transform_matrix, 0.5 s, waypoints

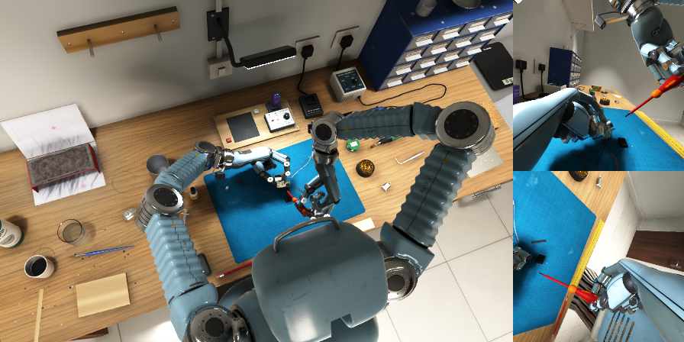R 303 -142 180, -14 84 -53, -67 -47 -57, 15, tips 16 72 126, 25 103 127, 7 103 127, -10 65 57, -22 62 51. L 444 -137 52, -72 -28 -63, -19 96 -20, 16, tips 14 -73 127, 27 -104 127, 8 -107 127, -9 -64 58, -22 -62 51. Camera 100 156 1187, 32 -19 -93, -34 -94 8
right matrix: 0.725 -0.675 -0.138 0.303 -0.277 -0.469 0.839 -0.142 -0.631 -0.570 -0.527 0.180; gripper: 0.015; thumb: 0.016 0.072 0.126; index: 0.025 0.103 0.127; middle: 0.007 0.103 0.127; ring: -0.010 0.065 0.057; little: -0.022 0.062 0.051
left matrix: -0.666 -0.194 -0.720 0.444 0.024 0.959 -0.281 -0.137 0.745 -0.204 -0.635 0.052; gripper: 0.016; thumb: 0.014 -0.073 0.127; index: 0.027 -0.104 0.127; middle: 0.008 -0.107 0.127; ring: -0.009 -0.064 0.058; little: -0.022 -0.062 0.051

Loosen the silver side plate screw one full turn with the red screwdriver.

right matrix: 0.771 -0.545 -0.328 0.327 -0.229 -0.719 0.656 -0.143 -0.594 -0.431 -0.680 0.158; gripper: 0.001; thumb: 0.017 0.087 0.121; index: 0.023 0.093 0.124; middle: 0.006 0.095 0.124; little: -0.021 0.062 0.051
left matrix: -0.668 -0.194 -0.718 0.443 0.019 0.961 -0.277 -0.136 0.744 -0.199 -0.638 0.049; gripper: 0.001; thumb: 0.017 -0.088 0.121; index: 0.025 -0.094 0.125; middle: 0.007 -0.095 0.125; ring: -0.010 -0.064 0.058; little: -0.021 -0.062 0.051
